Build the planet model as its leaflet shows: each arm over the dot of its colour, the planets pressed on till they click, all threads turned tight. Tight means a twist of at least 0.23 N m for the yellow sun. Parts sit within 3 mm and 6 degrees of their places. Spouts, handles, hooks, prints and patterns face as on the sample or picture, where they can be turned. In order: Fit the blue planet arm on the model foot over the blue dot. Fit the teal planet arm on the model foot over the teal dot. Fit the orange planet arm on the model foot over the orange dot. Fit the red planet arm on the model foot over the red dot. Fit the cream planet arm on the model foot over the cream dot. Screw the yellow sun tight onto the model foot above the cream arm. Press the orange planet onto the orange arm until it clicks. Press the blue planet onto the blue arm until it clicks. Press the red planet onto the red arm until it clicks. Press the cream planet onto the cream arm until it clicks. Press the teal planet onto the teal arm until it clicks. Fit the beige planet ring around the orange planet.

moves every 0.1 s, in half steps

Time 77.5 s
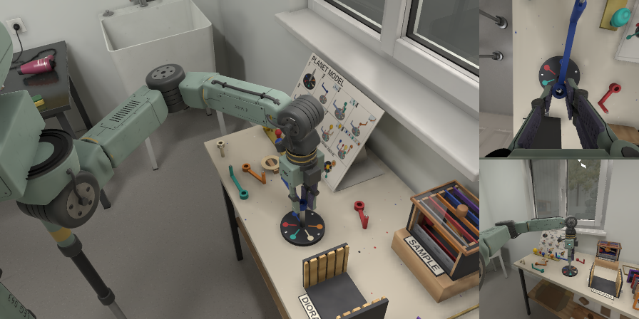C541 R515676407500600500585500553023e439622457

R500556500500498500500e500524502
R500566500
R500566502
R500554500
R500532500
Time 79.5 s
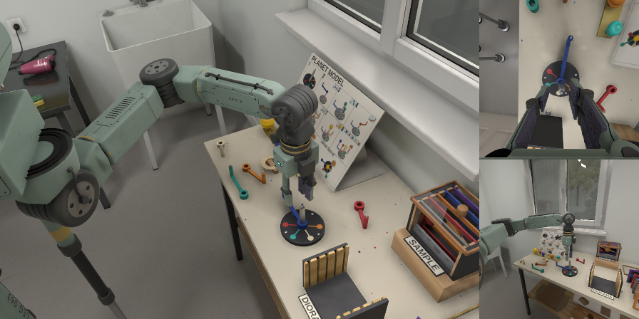C541 R511670411500600500585500552036e436619459

R449486539500506500500
R441496547500508500500
R428510557500508500500
R421522563500508502500e401514525
R418530566500510502500
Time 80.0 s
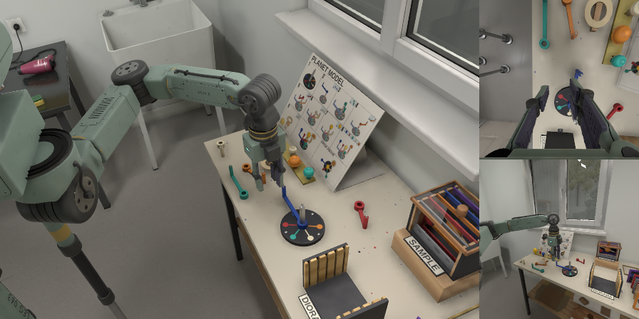C541 R493672425500600500589500546036e416621466

R418534564501510502500
R426538558500508500500
R436540552500506500500
R459538533e447516497
R482530514501502502500
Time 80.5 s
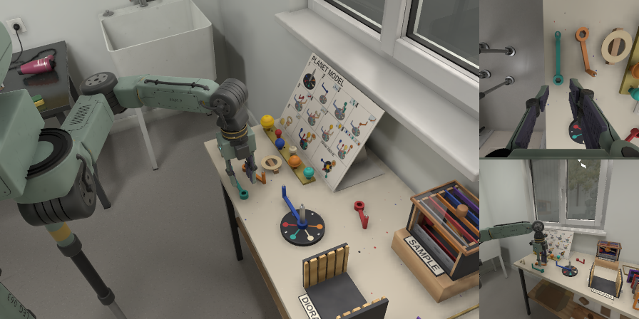C541 R477682438501600500591499541036e392628467

R495518505
hold
R500500500
hold
hold
R500512498
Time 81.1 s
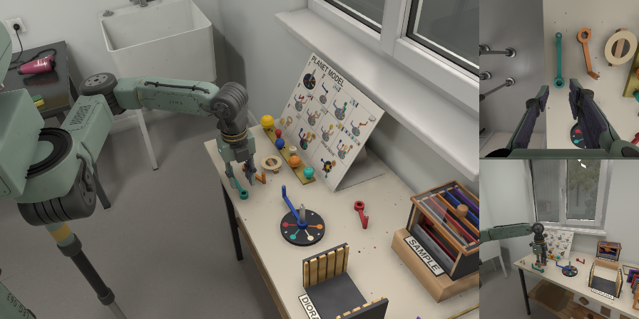C541 R477683438500600500592500540036e392629467

R500526498
R499542498498498500500
R498548500
R500540500
R500528500502500500480
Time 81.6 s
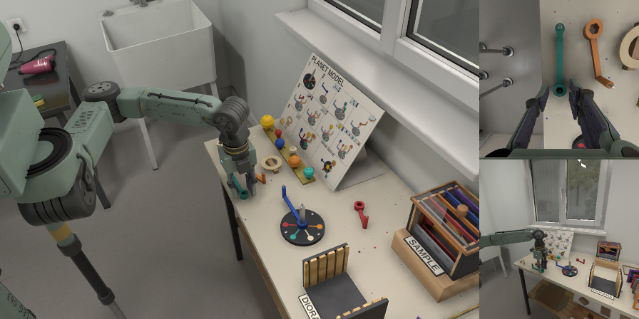C541 R477694438500600499591500541036e391635467

R500514498
R500506500500500498500
R500502500
hold
hold
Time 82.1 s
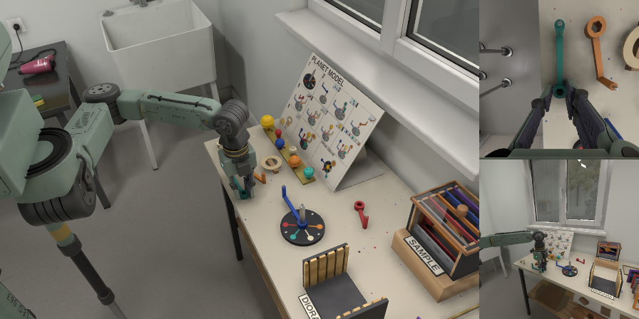C541 R477695437501600500591500541023e391636467

R500486500
R502472499500496500500
R510458492500482500500e516472504
R518454486500468502500
R525456481500452502500
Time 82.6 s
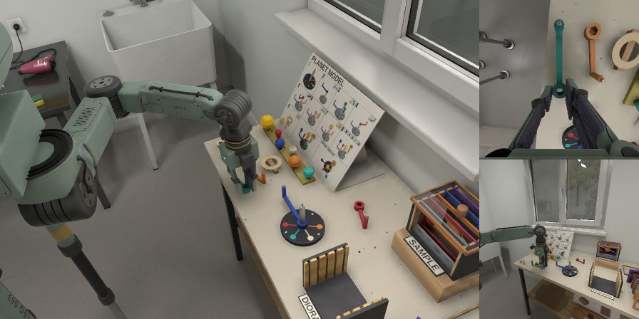C541 R479686435500600500583500556023e394631467

R532462477500440500500
R535470474500436500500
R538472470500434500500e549478500
R538476470500434500500
R540476471500434498500
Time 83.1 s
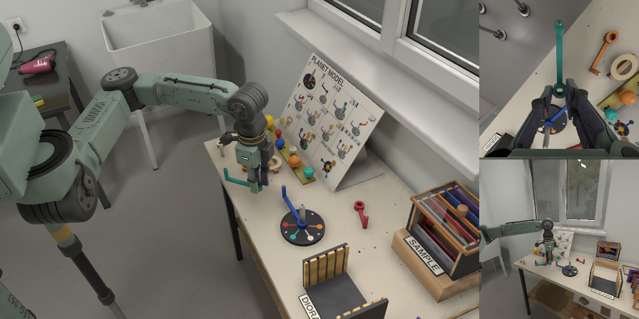C541 R490677427500600500532500595023e409626467

R541478469500434498500
R541480469500434500500e551480492
R541480469498436500500e547478491
R541482469499434498500
R539484468500434498500
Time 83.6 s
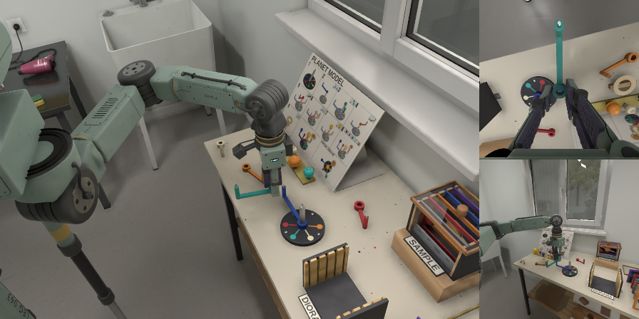C541 R500673420500600500479500598023e420622465

R541484469500436500500
R543482467500434500500e552478482
R543484467500436500500e548474481
R543486465500438500500
R543490465500444498500
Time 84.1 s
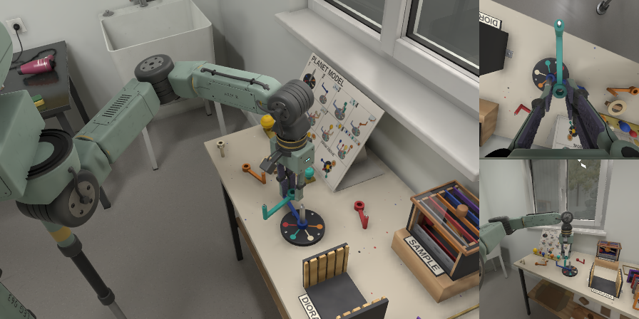C541 R511669411500600500428499570023e434616460

R533502473500464498500
R520512486500484500500
R508510494
R502504499
hold
hold
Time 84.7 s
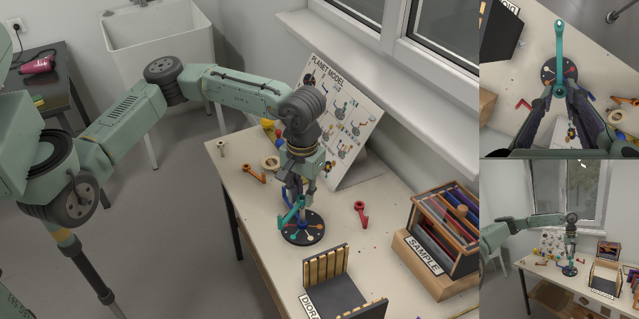C541 R515670408500600501421499561023e440617457

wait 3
R498512500
R498524500498502500500
R500532500
R500538500
R500554500e497522503
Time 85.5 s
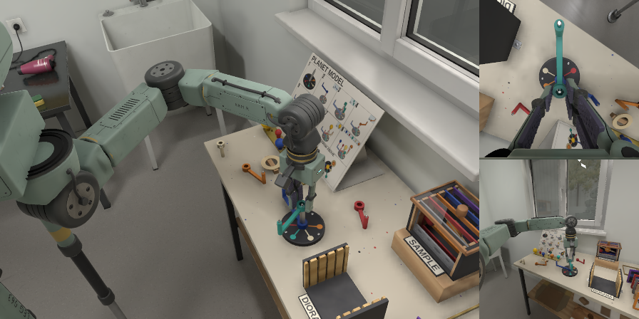C541 R515676408500600500421500562023e439621457

R498568500e497530503
R498560500e497528503
R498540500500500500500e498518501
R498520500
hold
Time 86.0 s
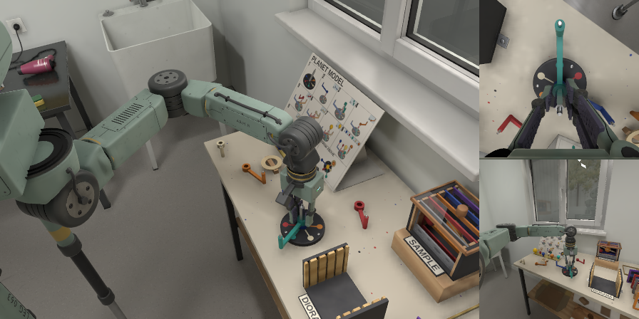C541 R515688408501600500421501562023e439626458

hold
R498500500500500500513
R498498500
R500496500
R502492500
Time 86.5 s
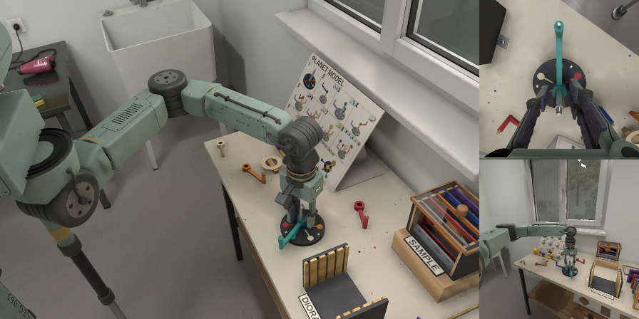C541 R515688408501600500421501562036e439626458

R500480500
R500464500
R500442502500502500500
R497430505500506500500
R490432516500516500500e487462503
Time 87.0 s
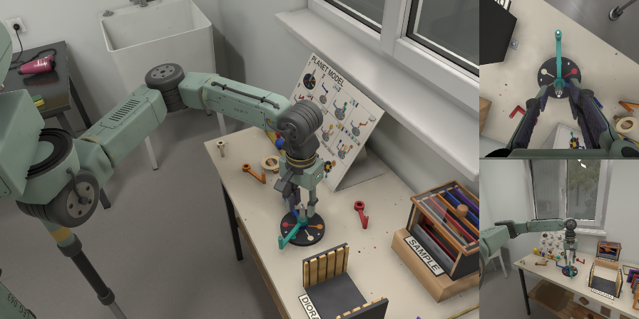C541 R514677408501600500423501563036e438621458

R483446527500528502500
R473462543500542502500
R463478557500554500500
R455492567500562500500
R454500571502564500500e433508523
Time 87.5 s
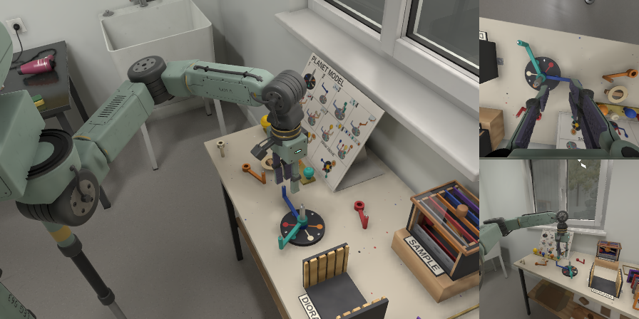C541 R506668420501600499454501589036e427619463

R453508573502568500500e431512520
R452514571500568502500e430516518
R454518571500566502500e435518513
R456518572502566500500
R454520571502566500500
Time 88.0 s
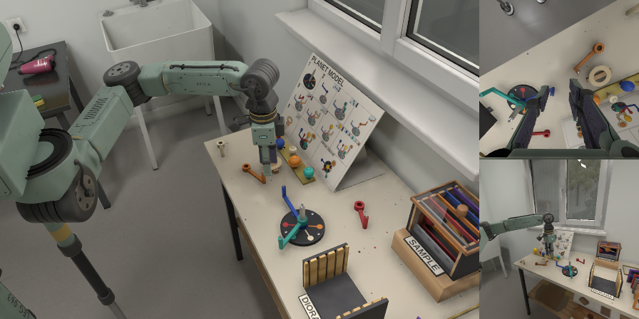C541 R494671440500600500513500599036e409623467

R454520569502566500500
R454522571502568500500e439514504
R454524571500566502500e440512500
R454528569500558502500
R458532564502550500500
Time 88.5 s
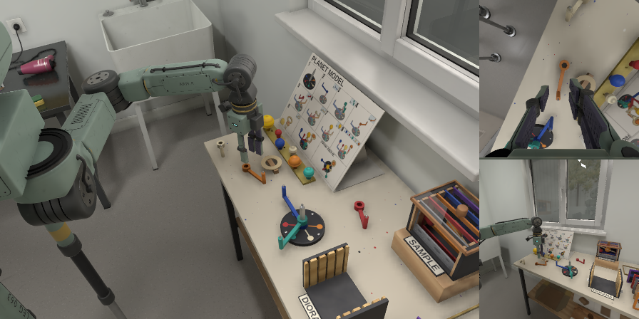C541 R482677459500600499566501575036e393628467

R471532542502532500500
R486528523
R496518507500502500500
hold
hold
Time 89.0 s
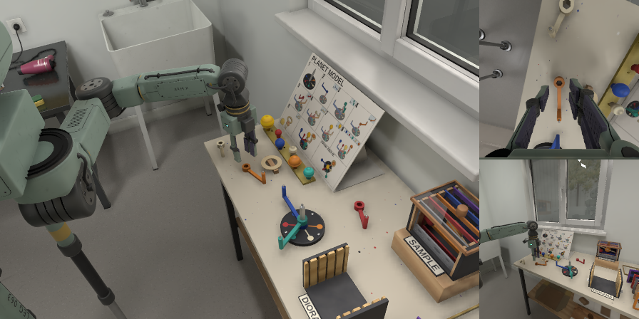C541 R478683465500600500576500565036e388632467

hold
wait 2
R500512500
R500526498e498506500
R500544498
R500550498
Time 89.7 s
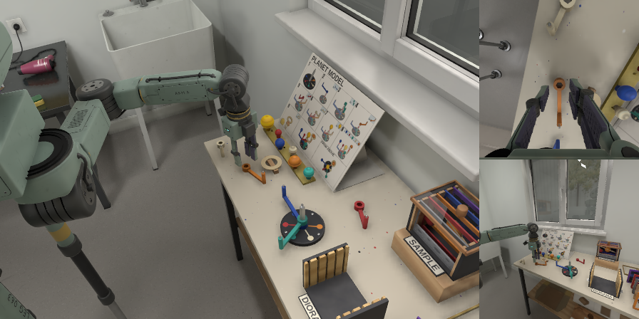C541 R478688465500600500576500565036e388633467

R500540500
R500526500500498500481
R500512500
R500508500
hold
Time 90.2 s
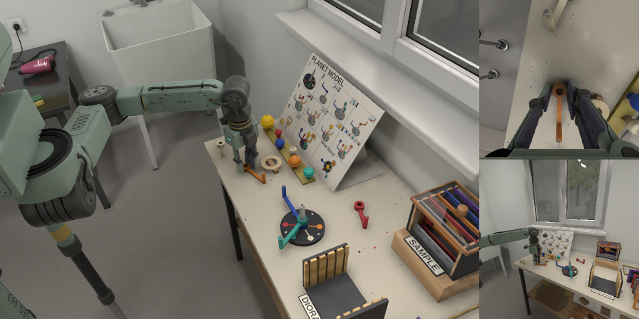C541 R478695464500600500575500566025e388637466

hold
hold
hold
R500500500500500500491
hold
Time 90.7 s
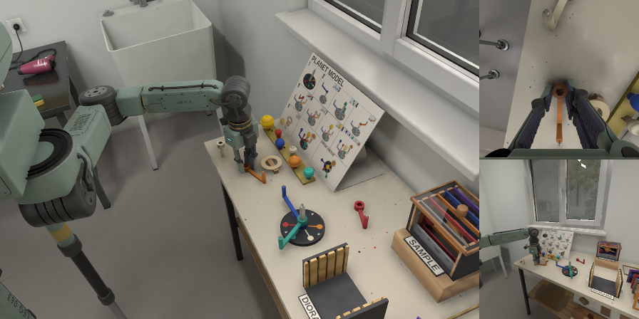C541 R478695465500600500575500566023e388637466

hold
R500486500
R500472498
R507458487500498500500
R516454475500492500500e517474504
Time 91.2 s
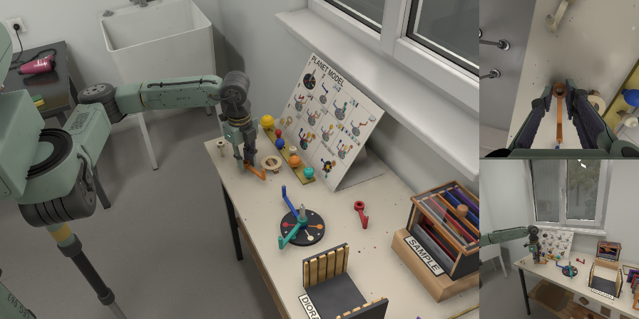C541 R479690464500600500575500566023e388635467

R529452456500482500500e532468506
R539454440500474500500
R549458426500468500500
R552464420500466500500
R556468415500464500500e575480498
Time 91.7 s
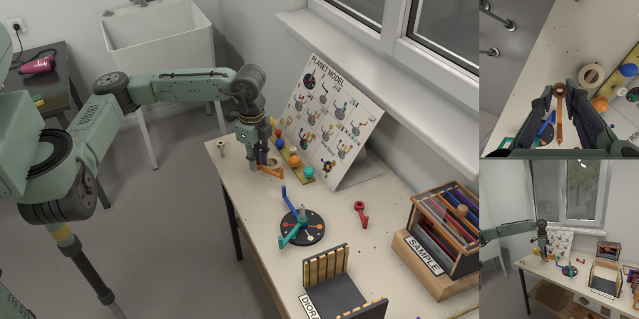C541 R489678447500600501557500582023e402629467

R558472413498464500500e582478493
R559472411498464500500e583480487
R556474415500464498500e580482485
R557476411500464498500e583482479
R556480413498466500500e585482473
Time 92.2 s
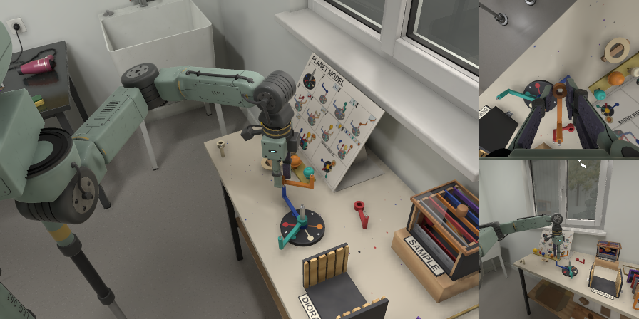C541 R504671424500600501527499596023e424623464

R555484419498474500500
R547492427500482500500
R533502450
R517510473
R506510493
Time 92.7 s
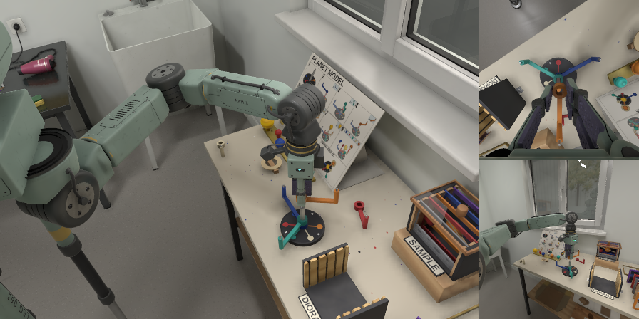C541 R514670408499600501513499599023e440621457

hold
R500502500
hold
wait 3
R500510500
R500520500499500498500
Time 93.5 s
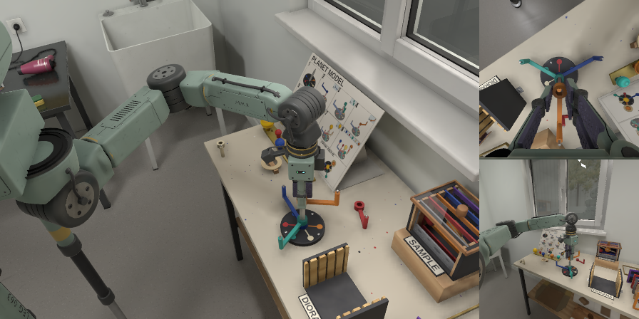C541 R515671408500600500513500599023e440622457

R500528500
R500530500e497510505
R500540500500498500500e497514503
R500550502
R500544502
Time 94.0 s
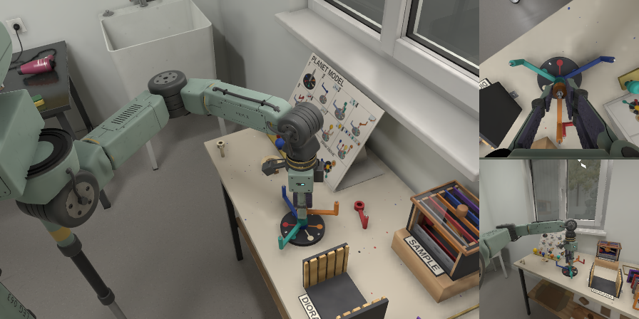C541 R515681408501600500513500599023e439627458

R500528500
R500514500
hold
hold
R500500500500500500513
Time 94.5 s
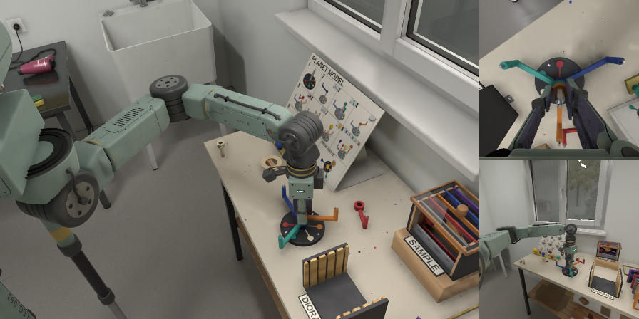C541 R515685408500600500513500599023e439629458

R500498500
R500496500
R500492500
R500480500
R500466500
